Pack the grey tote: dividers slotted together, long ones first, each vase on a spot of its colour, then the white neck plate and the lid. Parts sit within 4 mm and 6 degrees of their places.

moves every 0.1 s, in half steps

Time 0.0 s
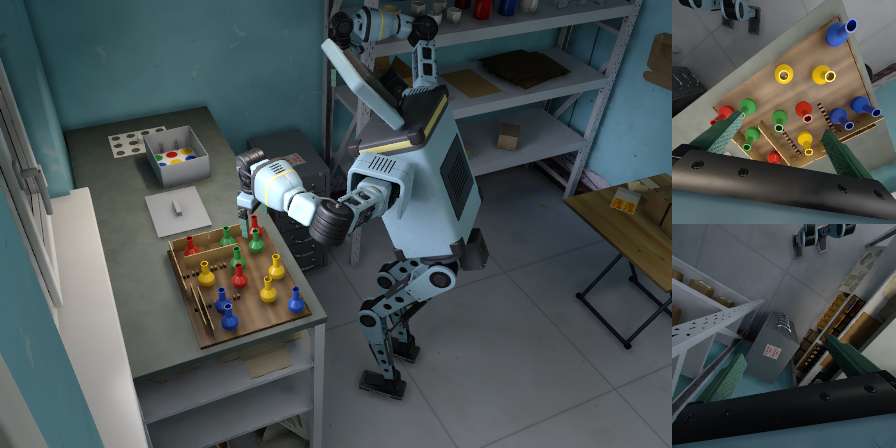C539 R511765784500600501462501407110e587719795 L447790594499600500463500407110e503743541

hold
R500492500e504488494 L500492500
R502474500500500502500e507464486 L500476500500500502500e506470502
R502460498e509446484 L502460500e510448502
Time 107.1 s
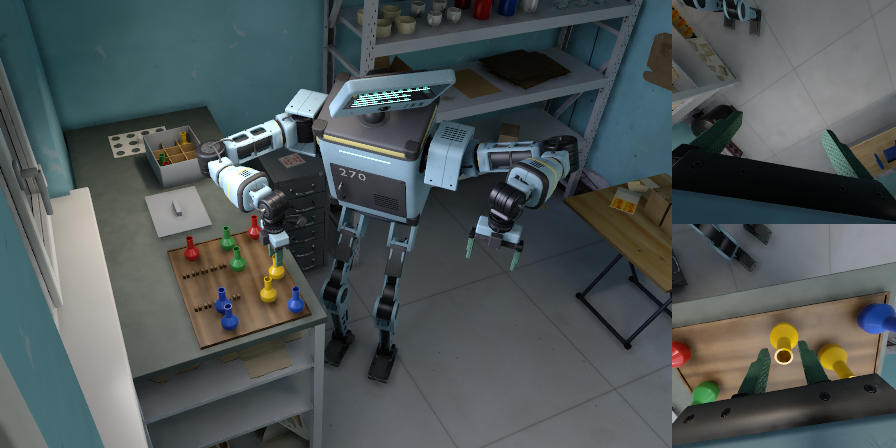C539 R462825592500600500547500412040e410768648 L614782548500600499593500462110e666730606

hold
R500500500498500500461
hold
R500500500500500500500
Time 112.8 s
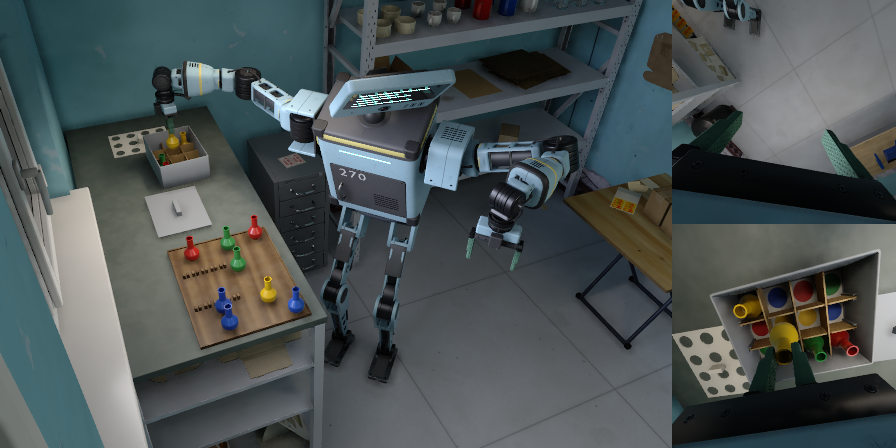C539 R349809752499600502546502411022e427756755 L614782548500600499593500462110e666730606

R500576500
R500558500
R500538500
R500526500
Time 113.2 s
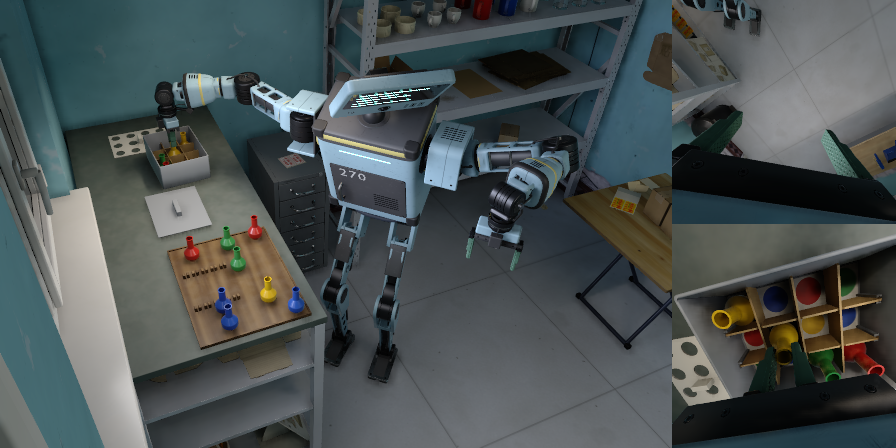C539 R349822752499600502547502412022e426761755 L614782548500600499593500462110e666730606

R500518500
R500510500
hold
hold
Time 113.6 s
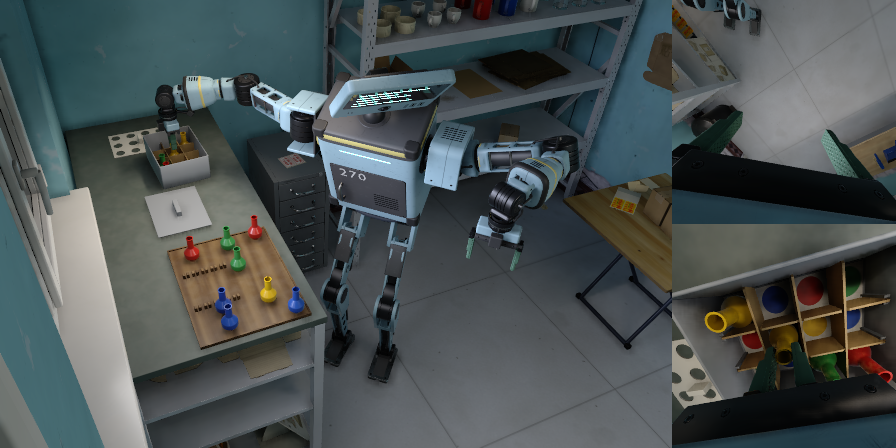C539 R349825752499600502547502412022e426761755 L614782548500600499593500462110e666730606

R500502500502500500510
R500502500502500500509
R500502500500500500500
hold
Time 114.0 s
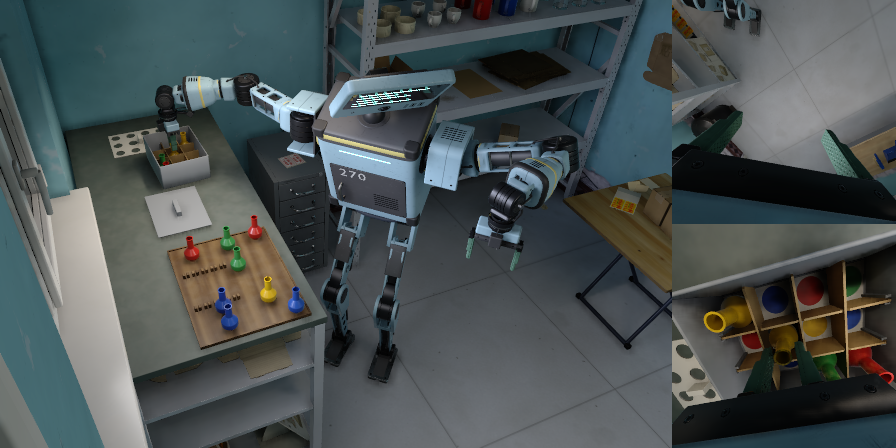C539 R349825752499600502547502412031e426761754 L614782548500600499593500462110e666730606

R500492500
R500480500
R500462498
R502442494e506488504
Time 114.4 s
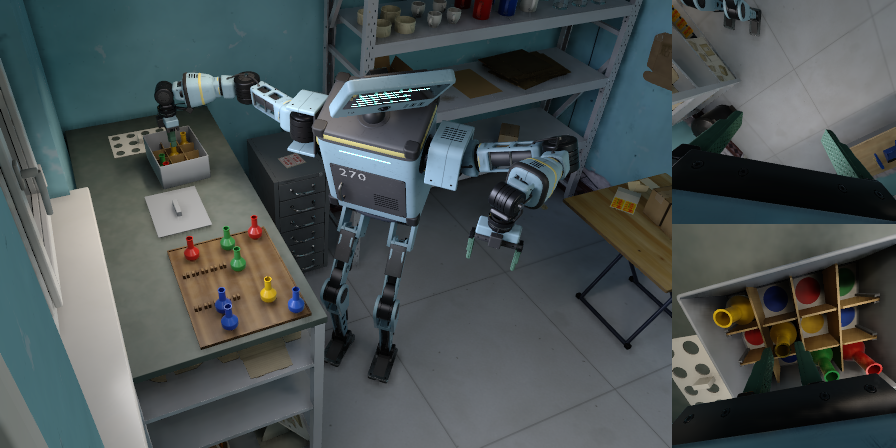C539 R349819752499600502547502412031e426760755 L614782548500600499593500462110e666730606

R511444475
R522466447
R530486422
R536496406
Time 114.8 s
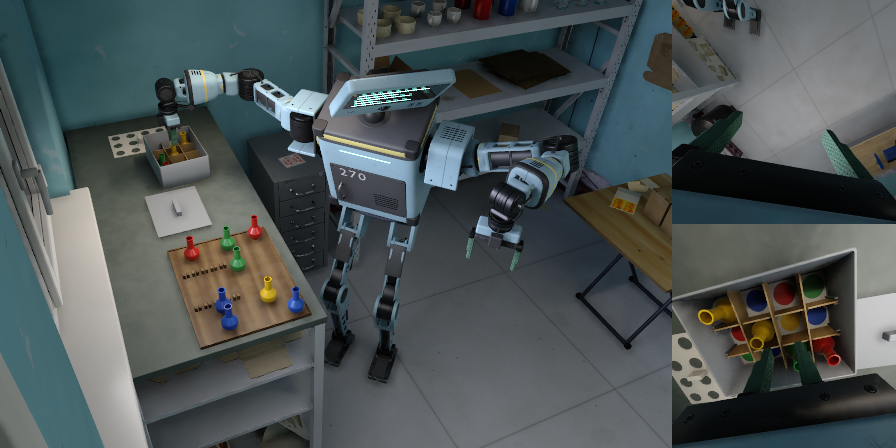C539 R353813741499600502547503412031e429758757 L614782548500600499593500462110e665729606

R539498400
R539498398
R539500398498500498503
R539500398e483506487
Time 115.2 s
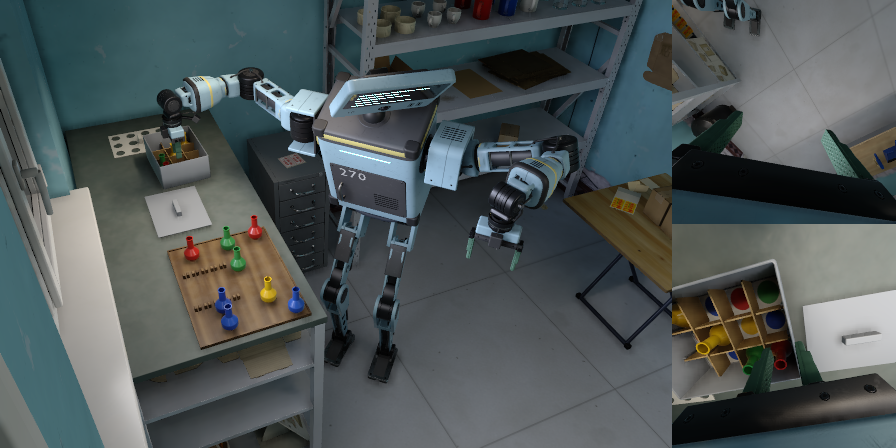C539 R363812717499600502546502411034e429757757 L614782548500600499593500462110e665729606

R539500398e479508483
R537500398e475504479
R537500400e471502473
R539500400e466502468
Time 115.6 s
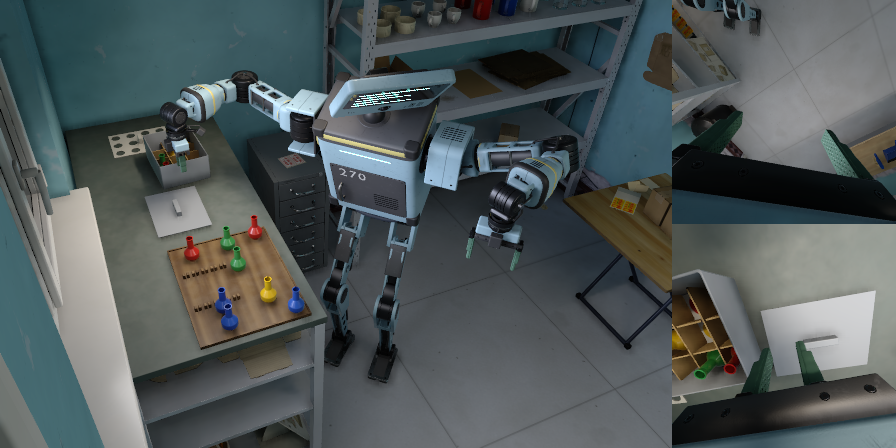C539 R371813695499600502546502411034e424758752 L614782548500600500593500462110e665729606

R539500398e462502462
R539498398e458502454
R539500398e455504446
R537500398
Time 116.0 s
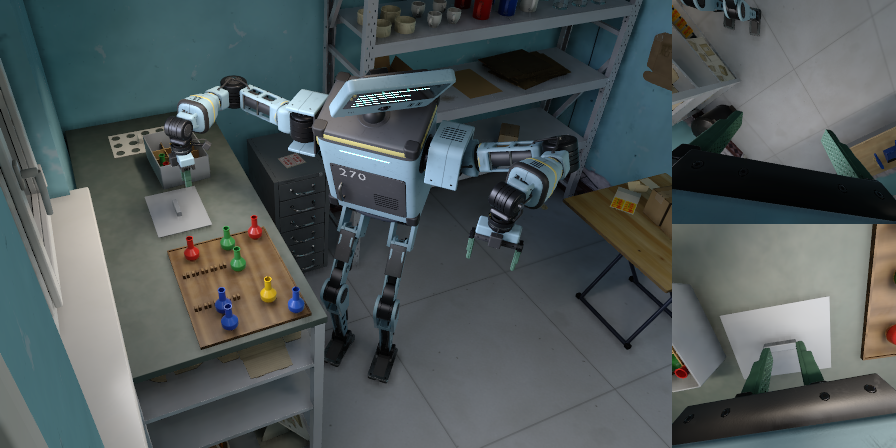C539 R380812672499600501547501411034e415758743 L614782548500600500593500462110e665729606

R539500400
R539498400
R539500398500500500503
R537500398
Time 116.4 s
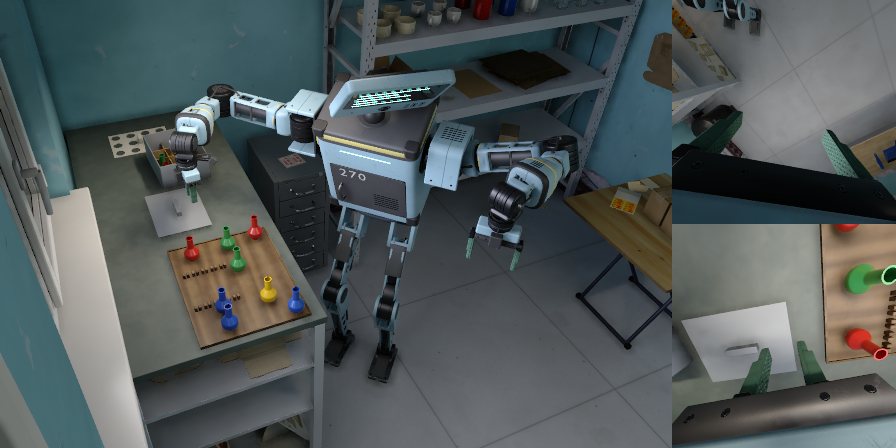C539 R388812650499600501546501411037e405759727 L614782548500600499593500462110e665730606

R537500398
R539500398
R539500400
R539498400
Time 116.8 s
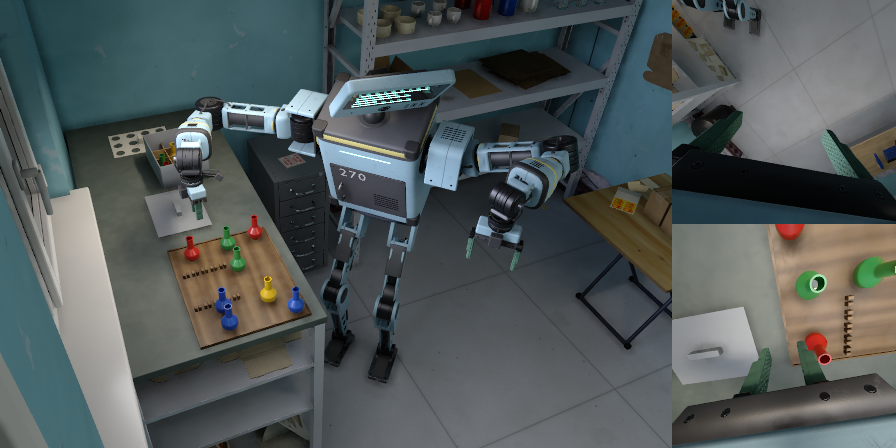C539 R396812631499600501546501411037e399761707 L614782548500600499593500462110e665730606

R539500398e489500398
R539500398
R539498398
R539502400
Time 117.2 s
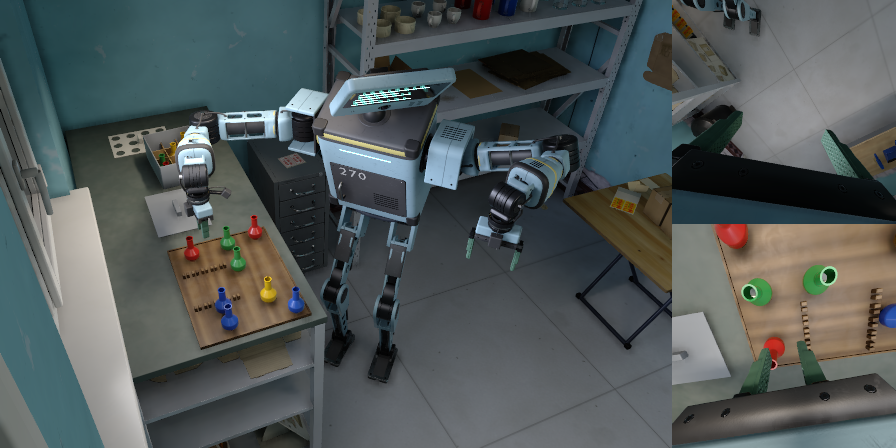C539 R405812606500600501546501411037e398762685 L614782548500600500593500462110e665729606

R537498400498498500503
R539498400e521496401
R539500400
R539500398
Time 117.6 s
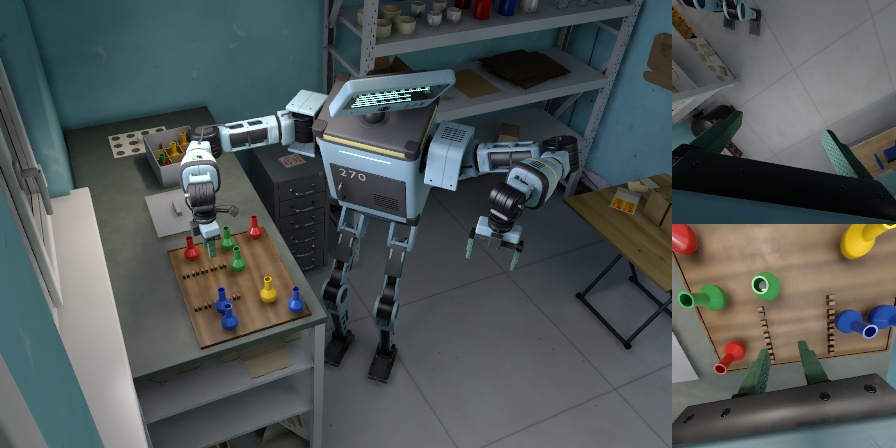C539 R413813587500600501547501412040e402762663 L614782548500600500593500462110e665730606

R539498398
R539500400
R538502404
R534504412
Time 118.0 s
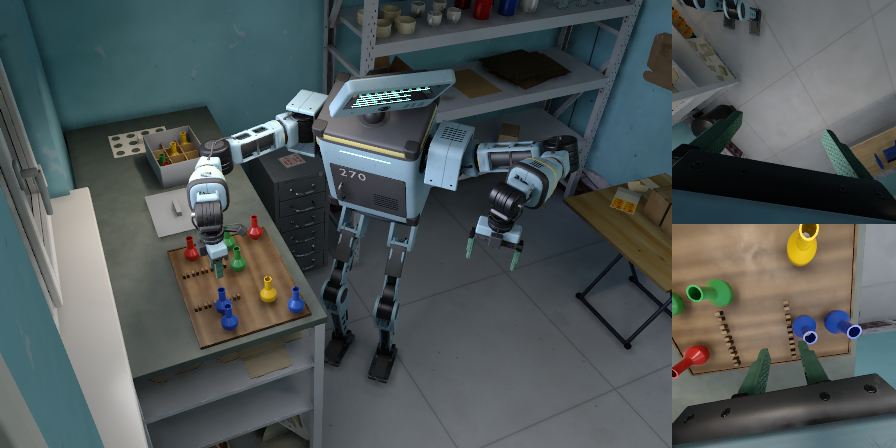C539 R421813565500600501547501412040e414762641 L614782548500600499593500462110e665730606

R525510435
R514518463
R503520486
hold
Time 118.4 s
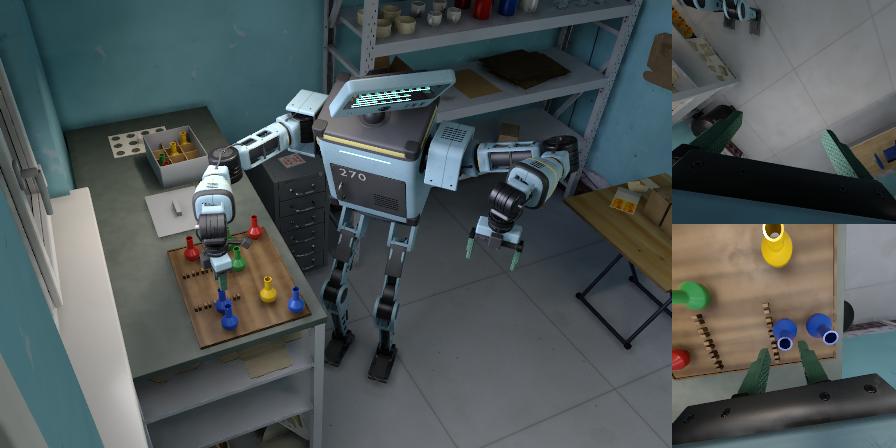C539 R425816555499600500547501412040e422763632 L614782548500600499593500462110e665730606

hold
hold
R502510500
R502520498e500502500
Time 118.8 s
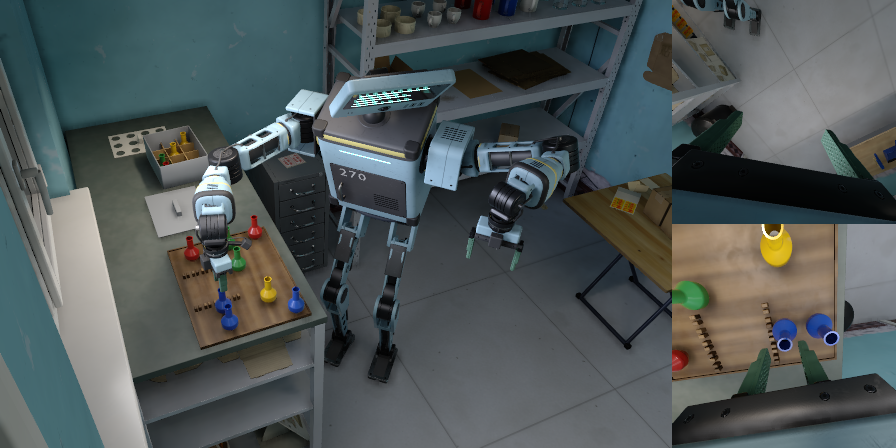C539 R425817555499600500547501412040e422764632 L614782548500600499593500462110e666730606

R502530498
R500534498
R500532500
R500522500
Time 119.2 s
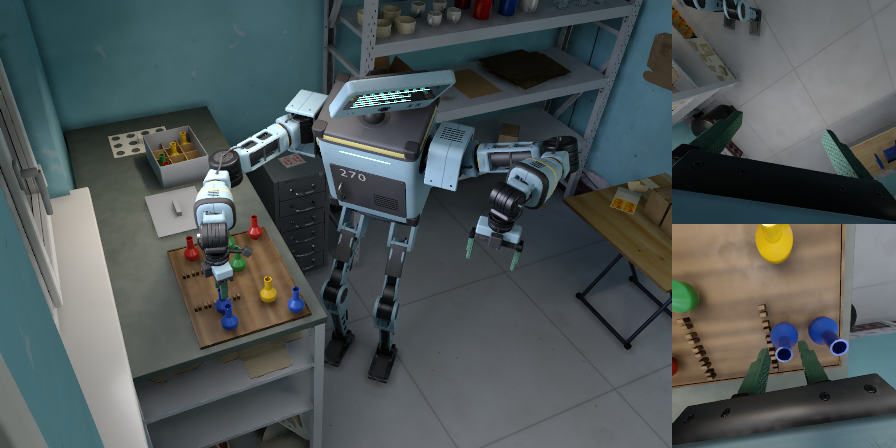C539 R425824555499600500547501412040e422766632 L614782548500600499593500462110e666730606

R500512500
R500506500
hold
hold
R500500500500502500461
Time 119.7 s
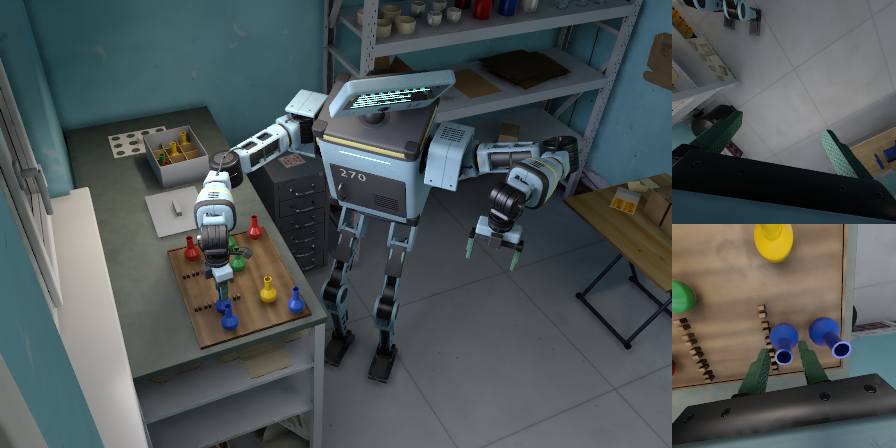C539 R425825555499600500547501412040e422767632 L614782548500600499593500462110e666730606

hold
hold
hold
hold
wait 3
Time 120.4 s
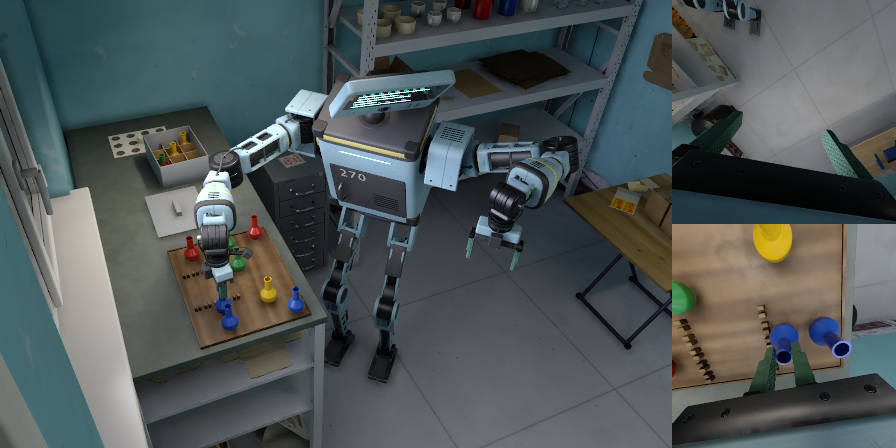C539 R425825555499600500546501411022e422767632 L614782548500600499593500462110e665730606

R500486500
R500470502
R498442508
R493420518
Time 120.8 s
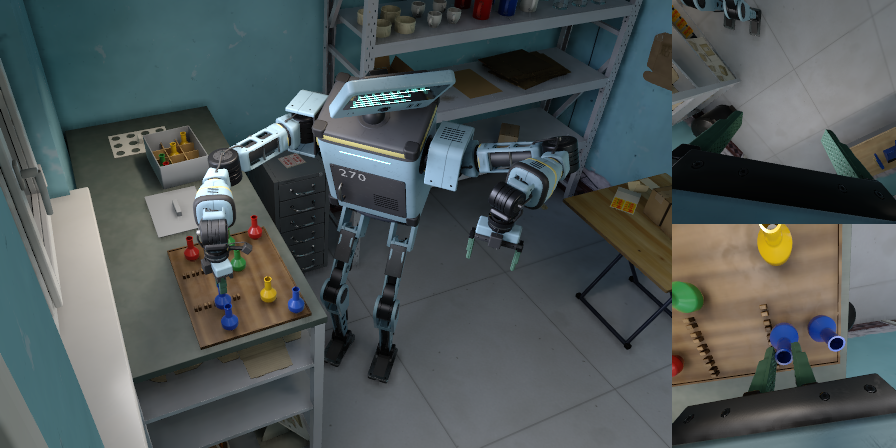C539 R425819556499600500546501411023e421764633 L614782548500600500593500462110e665730606

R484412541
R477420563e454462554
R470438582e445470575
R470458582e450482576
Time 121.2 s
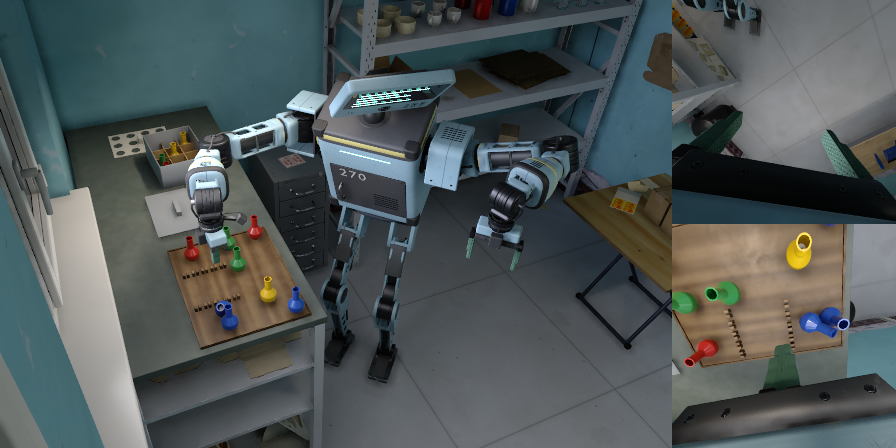C539 R421803565499600500546500411000e412756644 L614782548500600499593500462110e666730606

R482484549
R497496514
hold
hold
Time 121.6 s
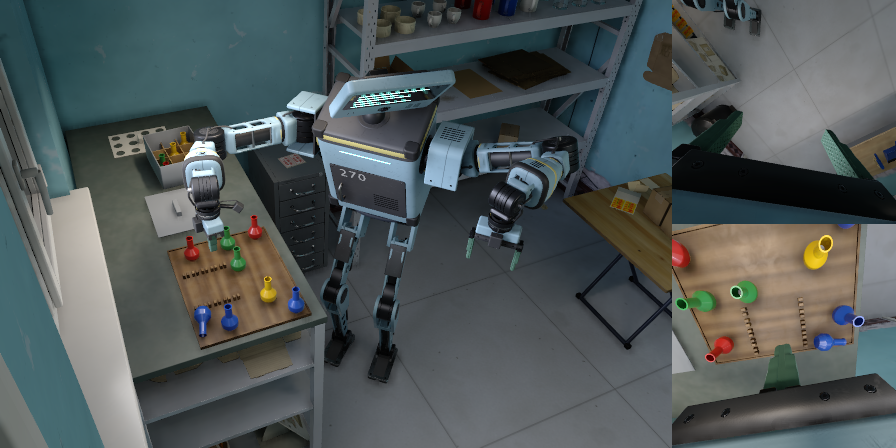C539 R418799574499600500546500411000e408756650 L614782548500600499593500462110e666730606

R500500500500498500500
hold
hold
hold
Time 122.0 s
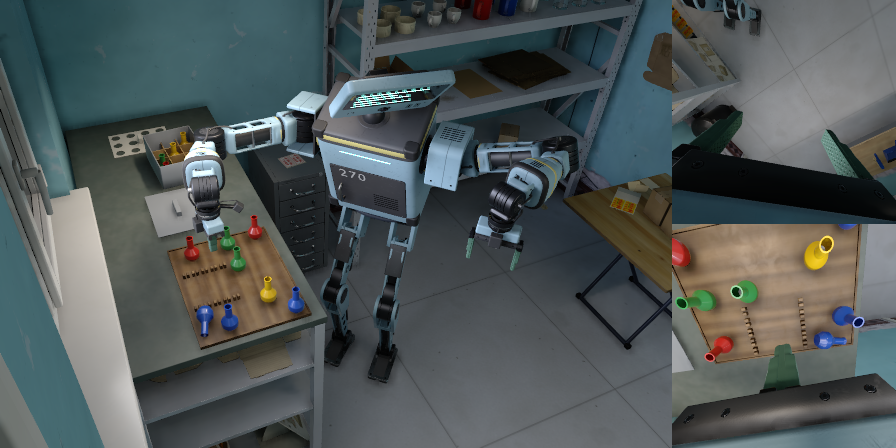C539 R418799574499600500547500412000e408756650 L614782548500600499593500462110e665730606

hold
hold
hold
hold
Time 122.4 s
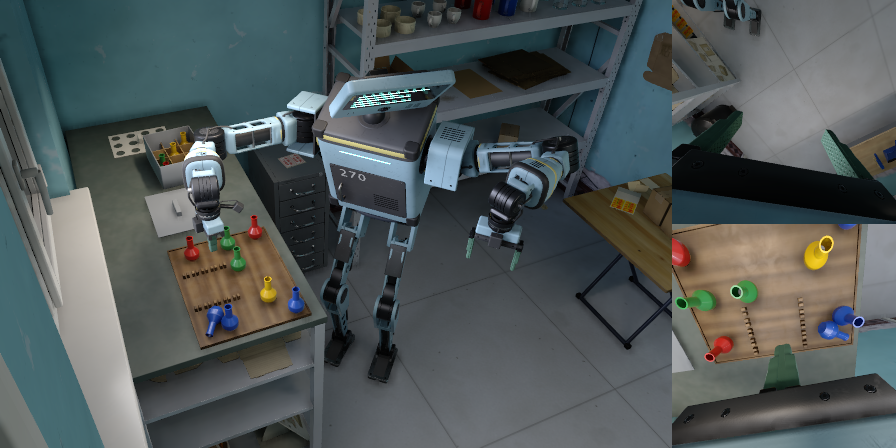C539 R418799574499600500547500412000e408756650 L614782548500600499593500462110e665730606

R504502490500500502510
R509506478498500504512
R518510457496500506500
R523514437494500508511
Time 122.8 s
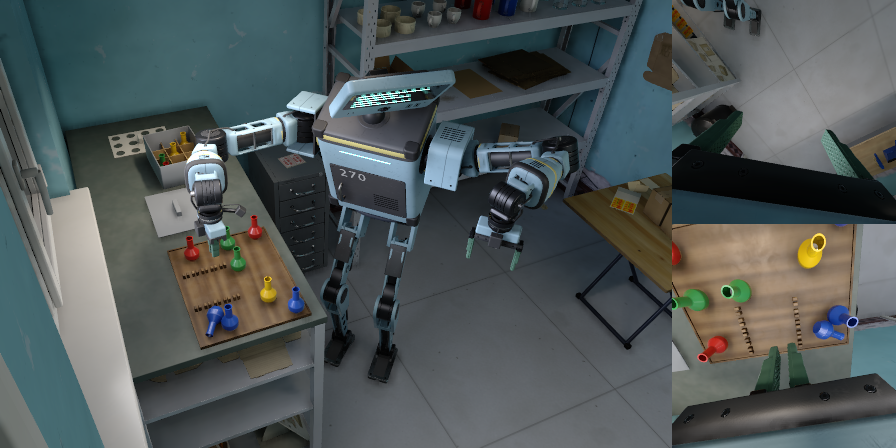C539 R420800571497600499547500412012e411756646 L614782548500600499593500462110e665730606

R528518421495500512500
R532522412493500514510
R534528412493500512500
R530534416493502512506
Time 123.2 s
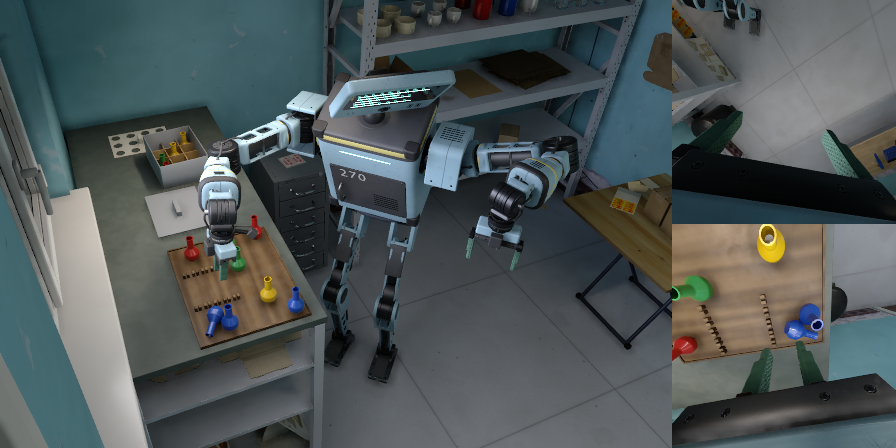C539 R426804553489599495547501412033e423757631 L614782548500600499593500462110e665730606

R525540431493500512500
R519544445494500510500
R510540467
R505528486498500502500
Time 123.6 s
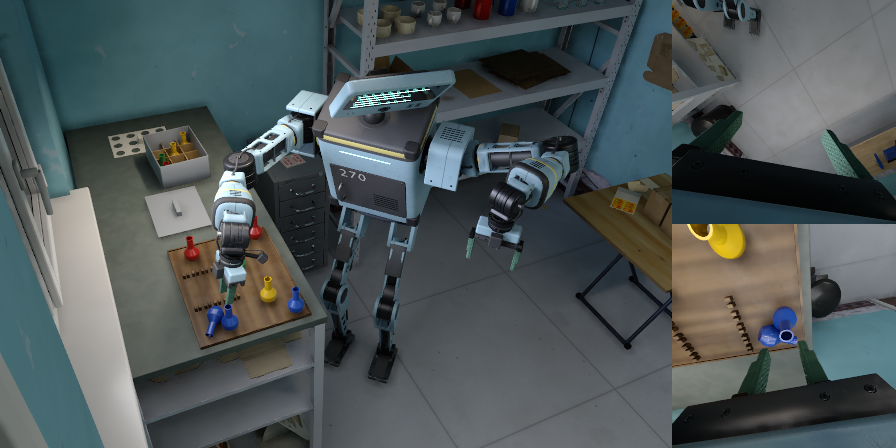C539 R431814539481598491547501411039e435761621 L614782548500600499593500462110e665730606

R500514496
hold
hold
hold
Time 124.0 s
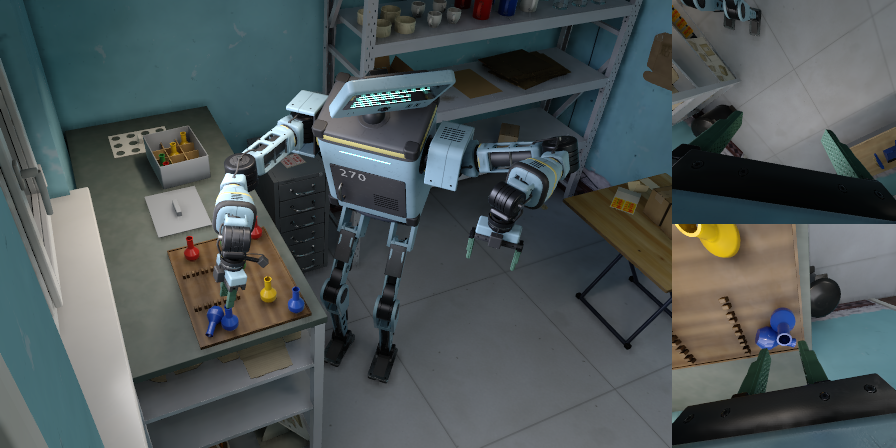C539 R431816539481598490547500412039e436762621 L614782548500600499593500462110e665730606

R500508498
R500518496
R502532498e504508498
R500536498
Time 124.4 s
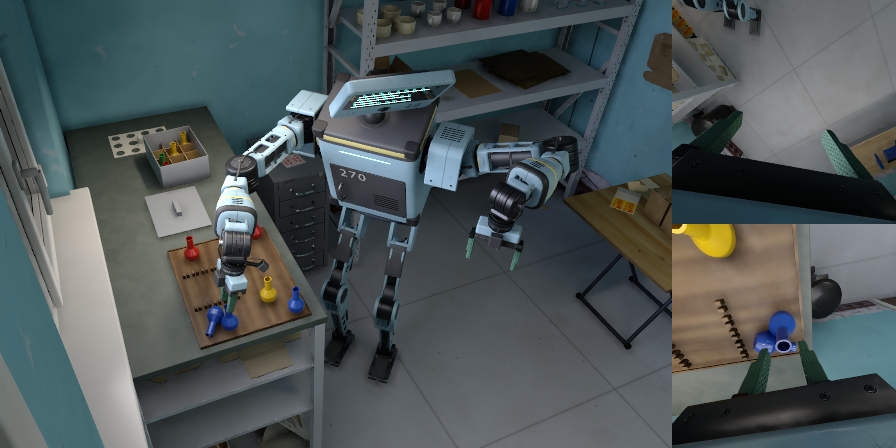C539 R431821538481598491547501412039e436763621 L614782548500600499593500462110e666730606

R500530498
R500524500
R500514500
R500506500
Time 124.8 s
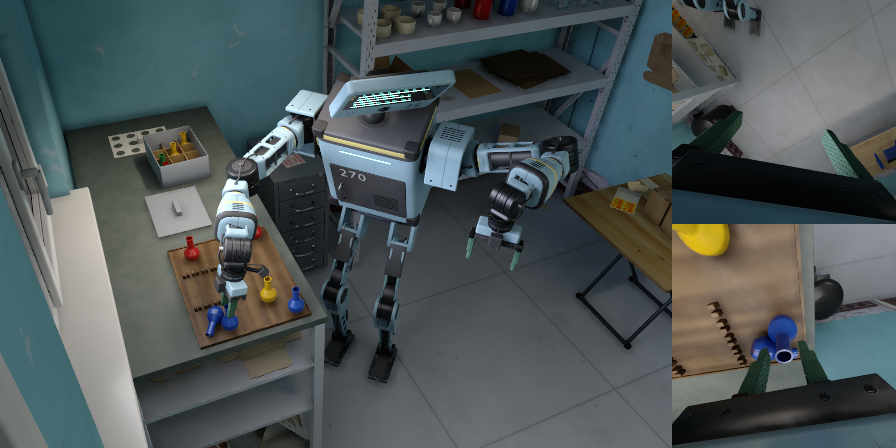C539 R431825538481598491547501412039e437766620 L614782548500600499593500462110e665730606

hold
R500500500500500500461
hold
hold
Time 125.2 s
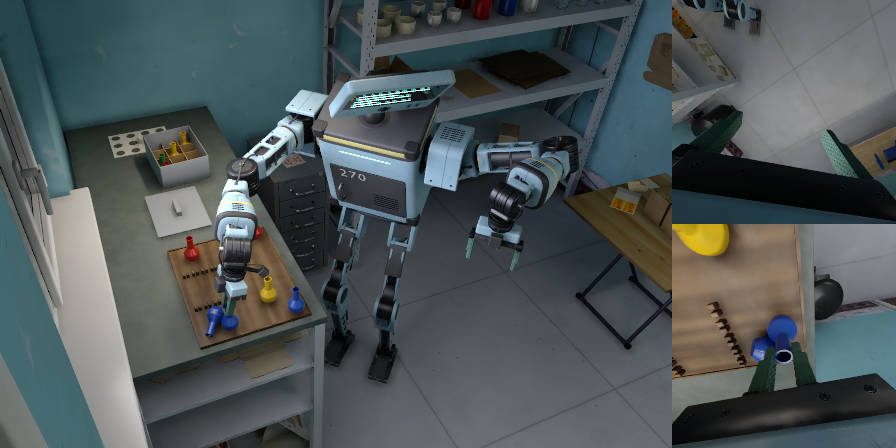C539 R431825538481598491547501412022e437766620 L614782548500600499593500462110e665730606

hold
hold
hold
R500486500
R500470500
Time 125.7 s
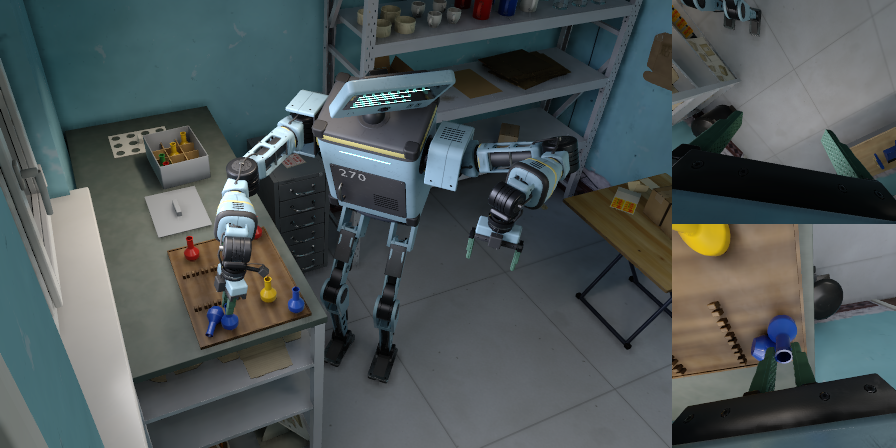C539 R431823538481598490547500412022e437765620 L614782548500600499593500462110e665730606

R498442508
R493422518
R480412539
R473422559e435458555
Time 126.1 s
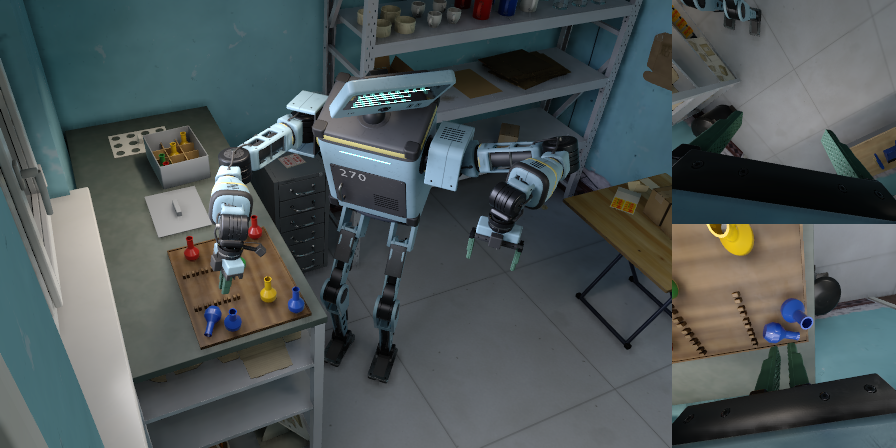C539 R429807544481598490547500412005e431758624 L614782548500600499593500462110e666730606

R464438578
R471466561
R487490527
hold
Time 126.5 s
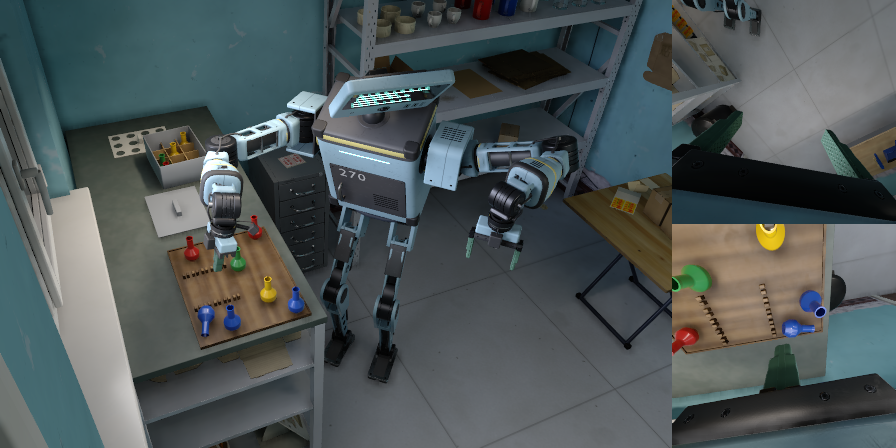C539 R424800554481598490547500412000e420754635 L614782548500600499593500462110e666730606

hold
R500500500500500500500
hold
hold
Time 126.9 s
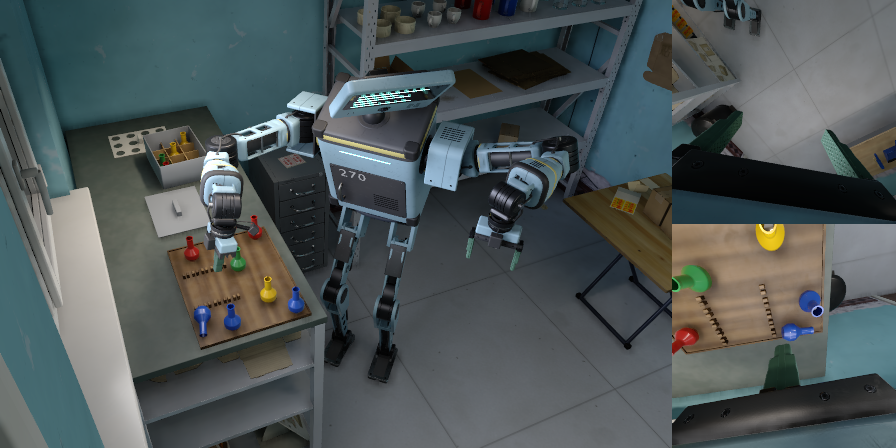C539 R424800554481598490547500412000e420754634 L614782548500600499593500462110e665730606

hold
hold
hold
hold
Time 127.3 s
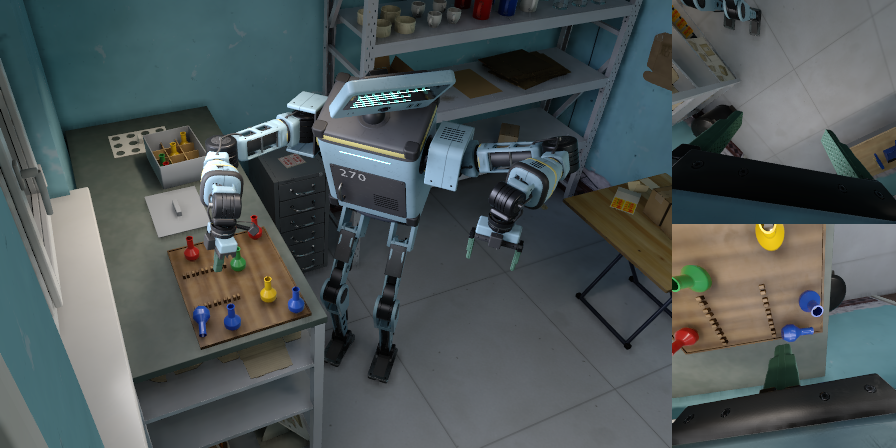C539 R424800554481598490547500412000e420754634 L614782548500600499593500462110e665730606

R506504490500500500510
R513512477500500500525
R526524459
R533536444500500500523
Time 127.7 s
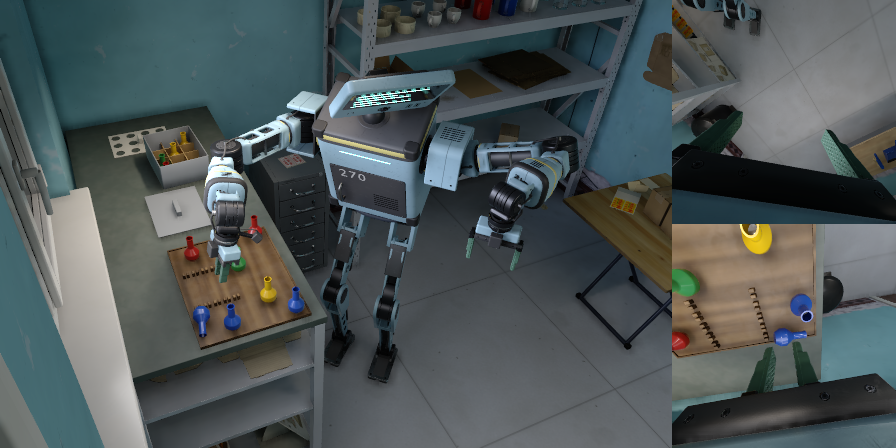C539 R428804547481598490547500412032e424755630 L614782548500600499593500462110e665730606

R535550444
R530556453
R517548471
R505532488
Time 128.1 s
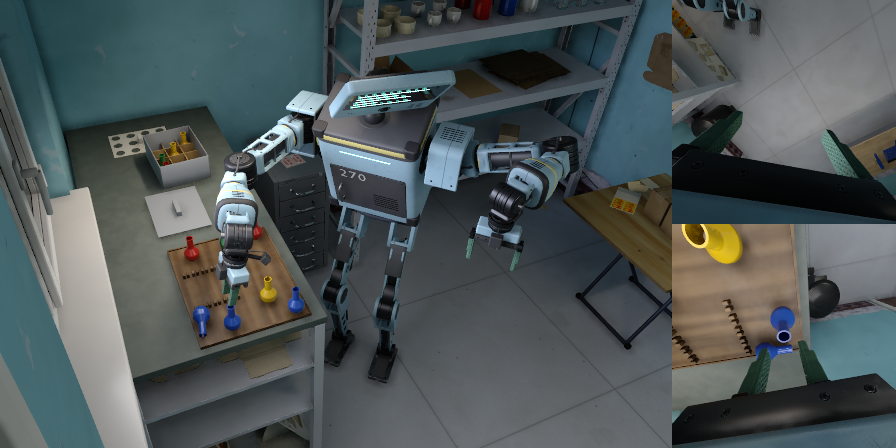C539 R433814539481598491547501412039e435761621 L614782548500600499593500462110e665730606

R500516496
hold
hold
R500510500
R500520500
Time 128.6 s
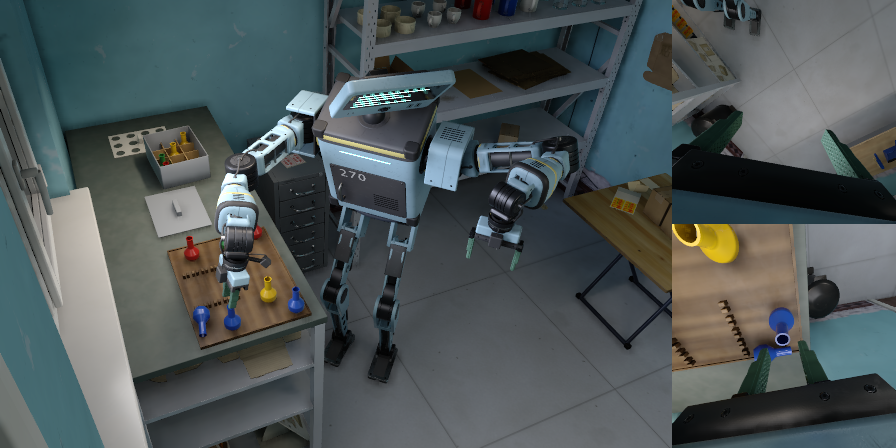C539 R433816539481598490547500412039e436762621 L614782548500600499593500462110e666730606

R500532500
R500536500
R502532500
R500522500
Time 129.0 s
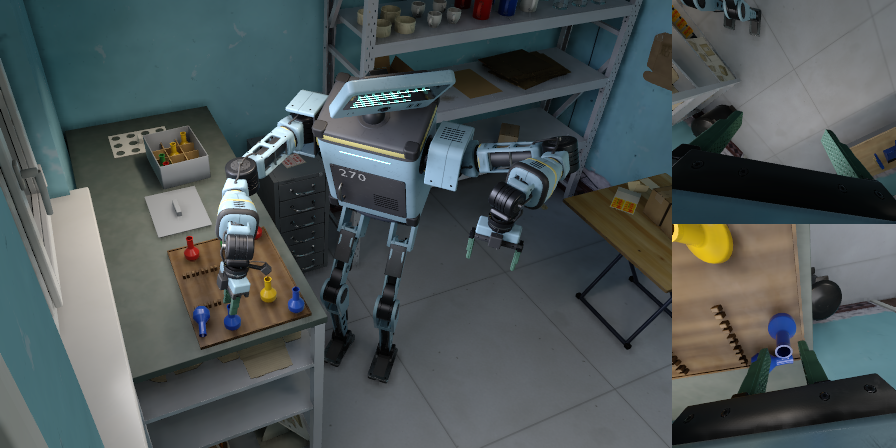C539 R433823539481598490547500412039e436766621 L614782548500600499593500462110e665730606

R500512500
R500506500
hold
hold
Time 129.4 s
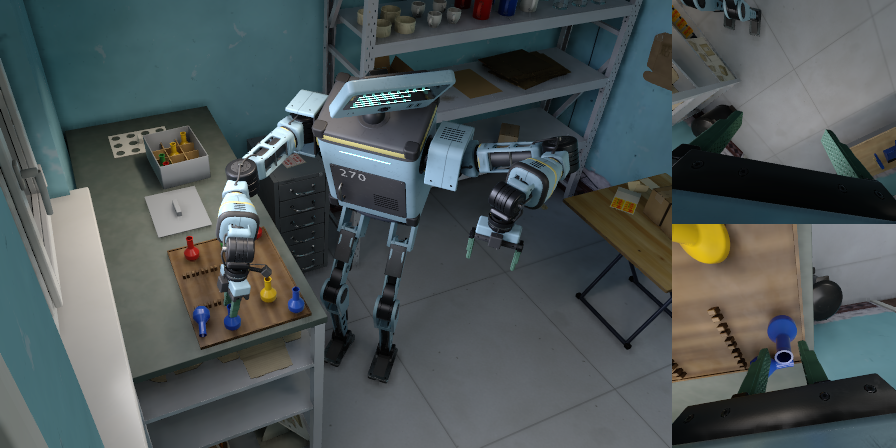C539 R433825539481598490547500412039e436767621 L614782548500600499593500462110e665730606

R500500500500500500461
hold
hold
hold
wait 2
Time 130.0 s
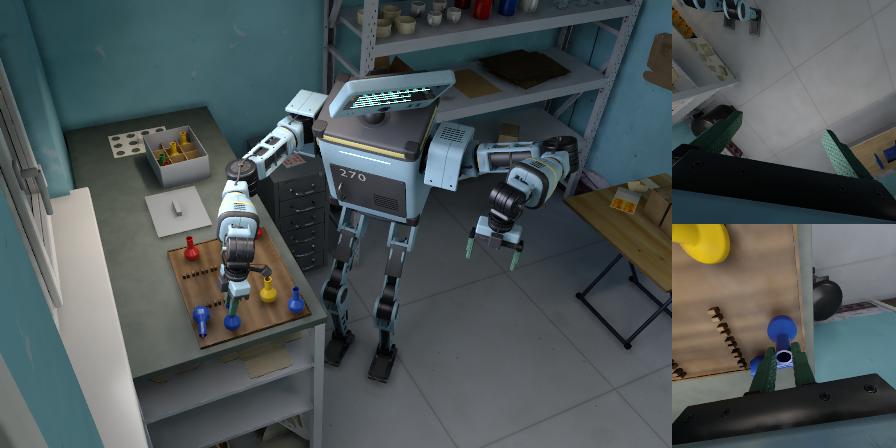C539 R433825539481598490547500412021e436767621 L614782548500600499593500462110e665730606

R500488500
R500470502e496478500
R496440508e486462507
R493420518
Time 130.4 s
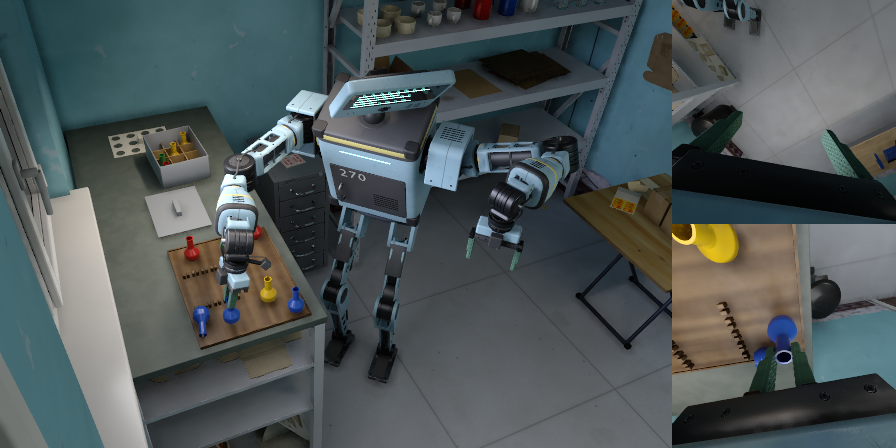C539 R433816540481598490547500412021e435763621 L614782548500600499593500462110e666730606

R482414539
R471420559
R462436578
R458454590e424478580
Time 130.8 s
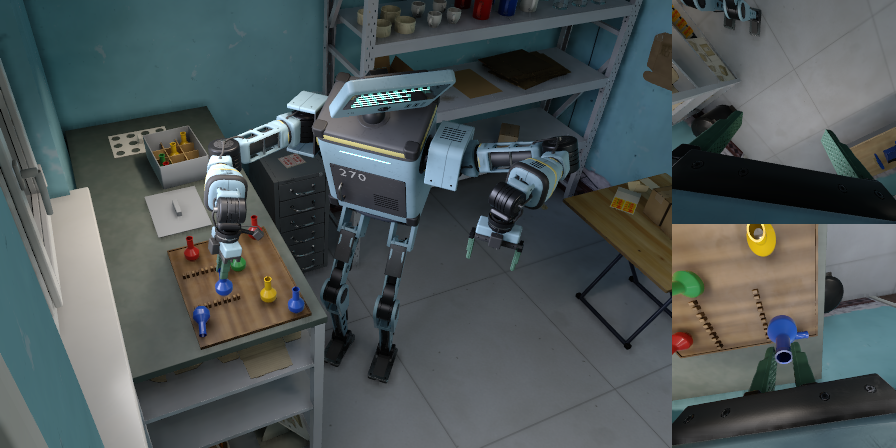C539 R427802551481598490547500412021e422755632 L614782548500600500593500462110e666730606

R454470596502500500500e428484585
R453480600
R451492600
R451496600
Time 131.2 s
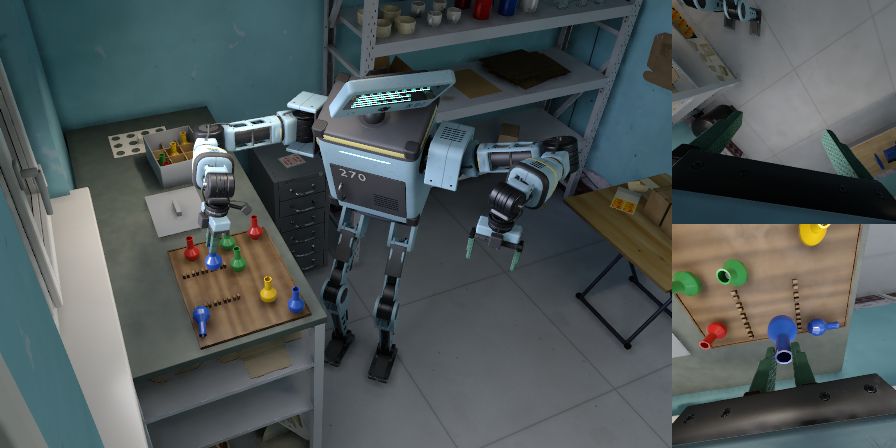C539 R416797575481598490547500412021e408754651 L614782548500600500593500462110e666730606

R451500602
R451502602
R453502600
R453500600e479498601
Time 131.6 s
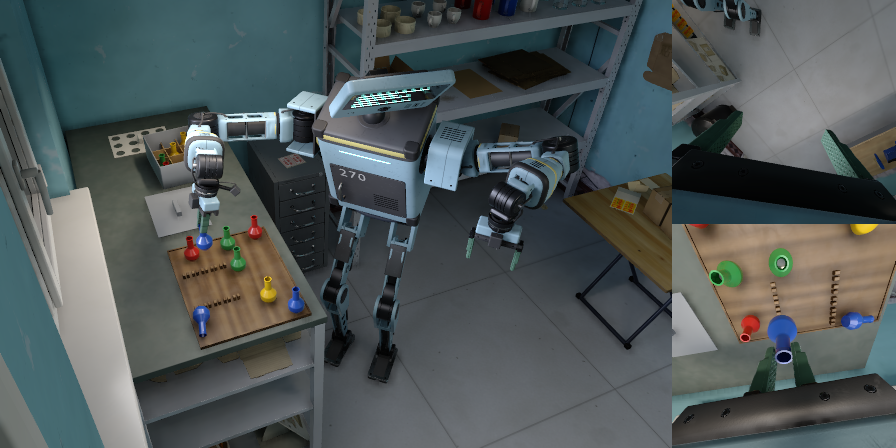C539 R406797597481598490547500412021e399756673 L614782548500600499593500462110e666730606

R453500600
R453500600
R451502600
R451500600
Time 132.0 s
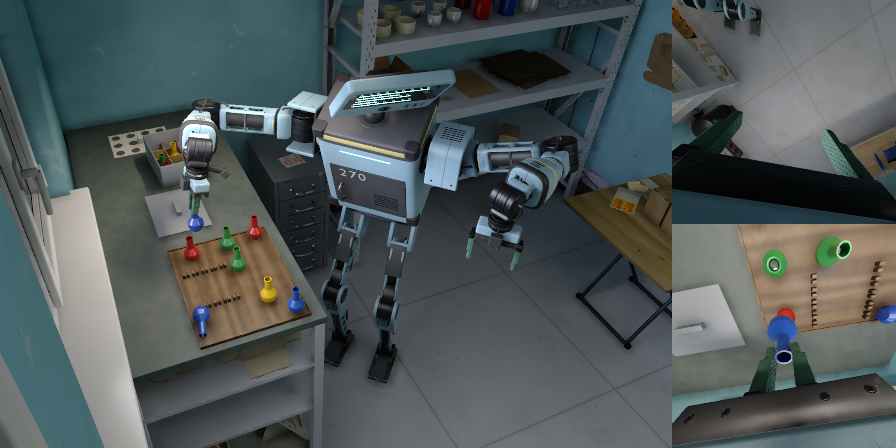C539 R395797619481598490547500412021e398757697 L614782548500600499593500462110e666730606

R453500600
R453500600
R453500598
R453500598
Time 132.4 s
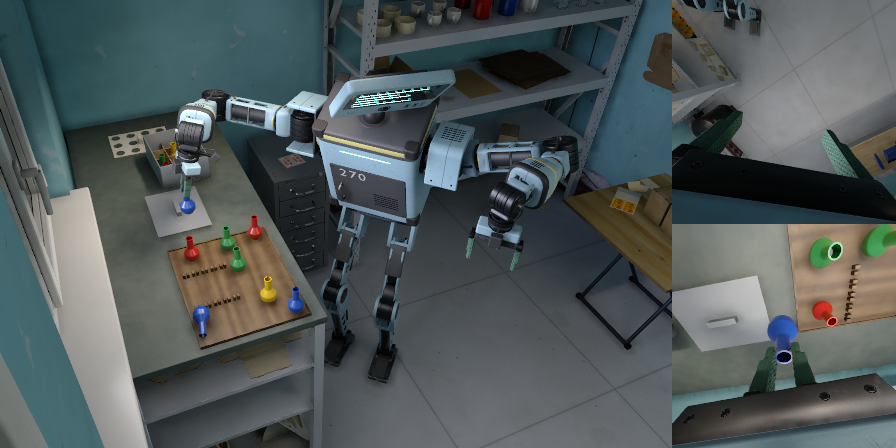C539 R385797641481598491547501412021e402759718 L614782548500600499593500462110e666730606

R453500600502500500500e532514583
R453500600
R453500600
R453500600
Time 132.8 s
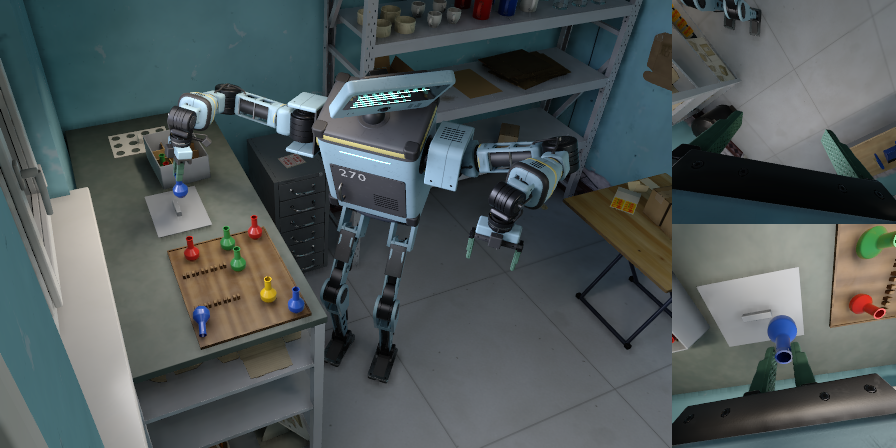C539 R374797663481598491547501412021e410762736 L614782548500600499593500462110e666730606

R453500598
R453500598e538510550
R453500600e536514542
R451500600e532512535
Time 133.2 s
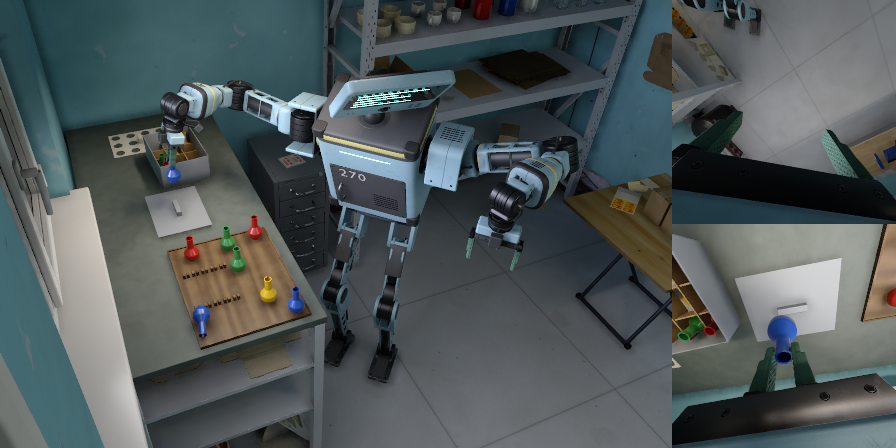C539 R364797684481598492547501412021e419764747 L614782548500600500593500462110e666730606

R453500600
R453500598
R453500598
R453500598
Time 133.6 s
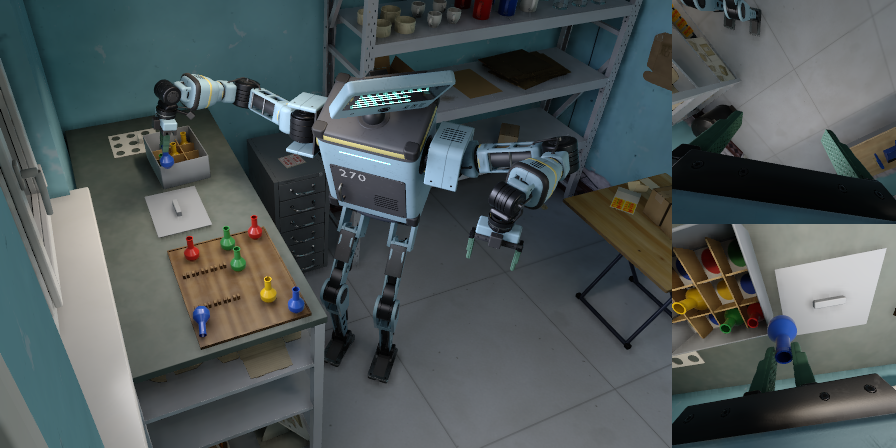C539 R355797703481598492547501412021e424764753 L614782548500600499593500462110e666730606

R453500600e508504508
R453500598
R453502598
R452502596
